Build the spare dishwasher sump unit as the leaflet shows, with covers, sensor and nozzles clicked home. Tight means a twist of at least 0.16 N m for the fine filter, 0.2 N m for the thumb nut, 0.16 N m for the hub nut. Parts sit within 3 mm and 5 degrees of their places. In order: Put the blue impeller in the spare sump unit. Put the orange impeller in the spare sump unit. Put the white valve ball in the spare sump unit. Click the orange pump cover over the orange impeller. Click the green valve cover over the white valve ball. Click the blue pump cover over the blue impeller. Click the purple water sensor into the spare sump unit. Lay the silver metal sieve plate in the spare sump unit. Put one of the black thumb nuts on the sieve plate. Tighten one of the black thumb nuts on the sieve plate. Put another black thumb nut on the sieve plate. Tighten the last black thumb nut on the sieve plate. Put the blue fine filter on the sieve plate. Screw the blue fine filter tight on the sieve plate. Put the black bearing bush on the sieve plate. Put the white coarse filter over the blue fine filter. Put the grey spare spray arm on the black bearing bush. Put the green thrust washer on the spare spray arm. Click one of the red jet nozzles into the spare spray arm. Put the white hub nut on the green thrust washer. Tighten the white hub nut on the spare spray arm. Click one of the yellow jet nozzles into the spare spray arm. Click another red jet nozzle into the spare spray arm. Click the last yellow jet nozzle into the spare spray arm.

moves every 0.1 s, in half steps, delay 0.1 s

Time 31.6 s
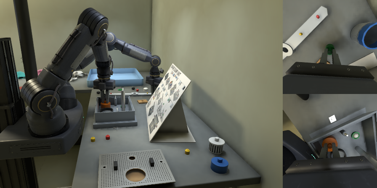C517 R451595519501600501598499482014e454492455 L523602571500600500576500435014e450515573

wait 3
R499512497
R499498497
R499496497
R498494499
hold
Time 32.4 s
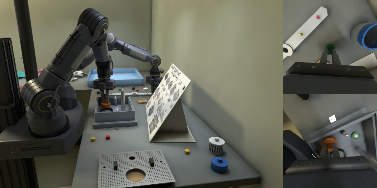C517 R451595519500600500598500482014e454492455 L523602571500600500576500435014e450515573

hold
R498494499500500500510
R498494499500500500509
hold
hold
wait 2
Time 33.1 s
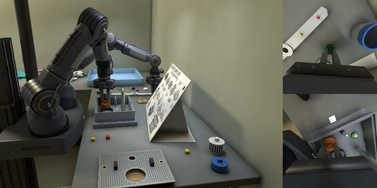C517 R451595519500600500598500482023e454491455 L523602571500600500576500435014e450515573

L495482497
L493450493
R500482493 L472426477
R503452488500502500500 L438424453
R519436463503510499500 L410438433
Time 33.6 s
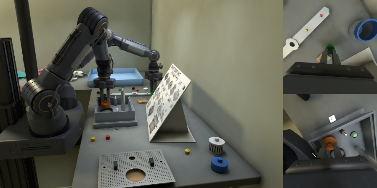C517 R452590519500600500598500482023e453490452 L516590567500600500576500435014e442505572

R543444426506522499500e486472408 L398456422
R561464399506532499517 L397468417
R569480385506536499500 L397470412
R570488384504536498500 L402466408
R570490384505536496500 L408462403e441464481
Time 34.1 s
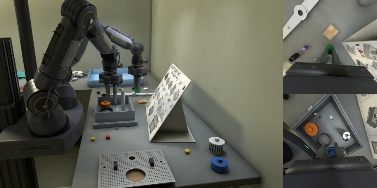C517 R467581493502600505590500456040e446483426 L490580545500600500576500435014e422487567

R570492388505536496500 L424468396
R574492388505536496500 L438476389
R578490391505534496500 L456510402
R582490391503534495500 L473562435
R586490393503534495500 L487584468
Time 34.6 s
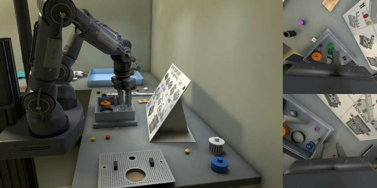C517 R490579461508599508569500427040e436482411 L476584520499600501576501435014e421484561

R588492397503534495500 L495566490
R591492399502534494500 L497538498
R592492402500532496500 L498516499
R597490405500532496500
R600492408502530494500
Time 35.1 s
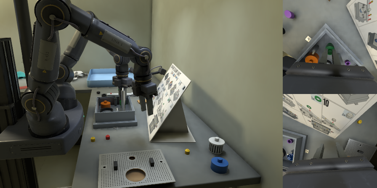C517 R512577438513599507547500412040e439484406 L475591519500600500576500435014e426487560

R601492410502530494500
R601492410502530494500
R601490413502530494500
R600490415502530494500
R600496415500530493500
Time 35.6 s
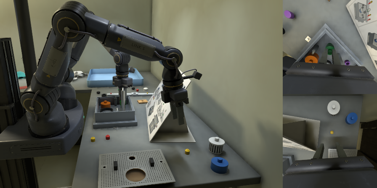C517 R540575414520598505521501402040e453494404 L476591519500600500576500435014e426487560

R603506414500530493500
R597530424499526494500
R587560439500520496500
R563572465500512496500
R537566483499506497500
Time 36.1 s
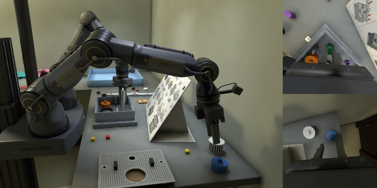C517 R564588395524597501500501400040e472514404 L476591519500600500576500435014e426487560

R516544498
R503516502
hold
hold
R498498503
hold
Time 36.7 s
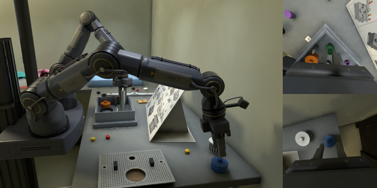C517 R566592395524597500500500400040e475518404 L476591519500600500576500435014e426487560

hold
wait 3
R498498503 L498500503
R497498505 L497500505
hold
hold
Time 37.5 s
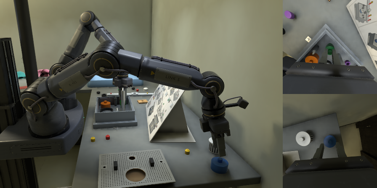C517 R565592396524597500500500400040e475518404 L475591520500600500576500435014e426486560

hold
R503520502 L499504502
R508540503 L499508502498500499500
R509544501 L502510501
R507530500498500499460 L502508501
R502516501 L499506502
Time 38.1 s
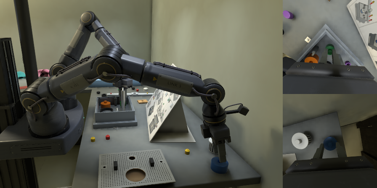C517 R568600396524597500500500400040e478523404 L476593520500600500576500435014e427487560

R499504502 L497502505
L493502503
L492502502
L494502498
L495502497
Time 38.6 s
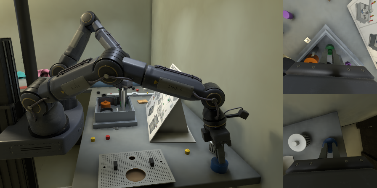C517 R568601396524597499500500400014e478523404 L476593520501600499576499435014e427487560

L498502496
L499502497
L502500501
L501502503
L498510503
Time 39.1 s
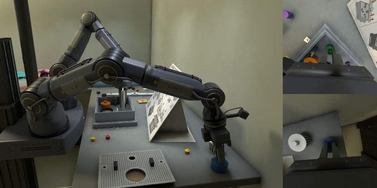C517 R568601396524597499500500400013e478523404 L476594520500600500576500435014e428487560

L494520501
L496524500
L497528501
L496528502
L496528502
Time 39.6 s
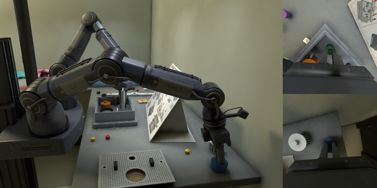C517 R567600396525597500500500400013e478523404 L476596520501600500576499436015e429488559

hold
hold
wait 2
R502498501
hold
hold
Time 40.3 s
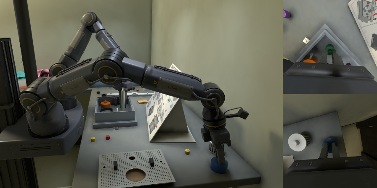C517 R568601396524597500500500400013e478524405 L476596520501600500576499435014e429488559

hold
L496510502
L496498502
L497496501
L497494501
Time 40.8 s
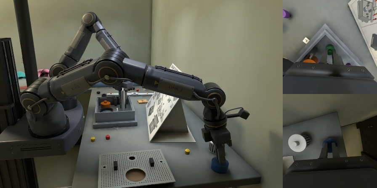C517 R568601396524597500500500400013e478524404 L476596520500600500576500435014e429488559

hold
hold
R487468501 L497494501500500500510
R472438506500498500500e473456490 L497494501500500500509
R441430521500494500500
R411444538500488500500
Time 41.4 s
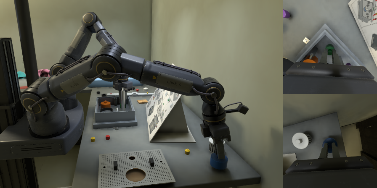C517 R565593397525597500501500400013e472514403 L476596520500600499576499435014e429488559

R389460550500484500500
R382478554502482501500 L498494503
R379488558501482503500 L498470506500502500500
R379488558501482503500 L495442511500506500500e461486516
R377488558502482501500 L485438550500522500500e440484530
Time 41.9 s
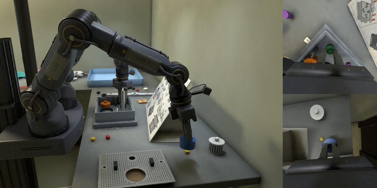C517 R533585411524597504517500401013e449492402 L475589521500600499575499434023e424486561

R378490557500482500500 L474456592500542500519
R378488559499482502500 L465492620500554500500
R381488563501480503500 L465522628502558501500
R383488567501478503500 L465536628502558501500
R388488573502478501500 L466538619500556500500
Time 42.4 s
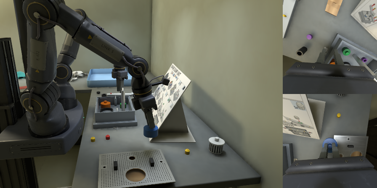C517 R504582425523597507532500405013e426481403 L469587547500600500543500410041e407484570

R394486579500478500500 L474538588500542500500
R399486587500476500500 L483536556502528501500
R408484595501474503500 L494522525503514499500
R417484599501472503500 L498506506
R423482608502470501500
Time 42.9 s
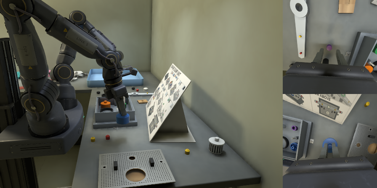C517 R478578448521597512551499414013e411478404 L464595564500600500517500401042e406485573

R431482615502470501500 L498498499500500500500
R437488616502470501500
R440500618502470501500
R452530597502476501500
R466560571502482501500
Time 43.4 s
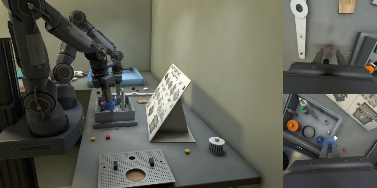C517 R461577477518597517572499431013e423478409 L464595564500600500517500401042e406485573

R479564539502490501500
R491546513
R496524502
hold
R500500500
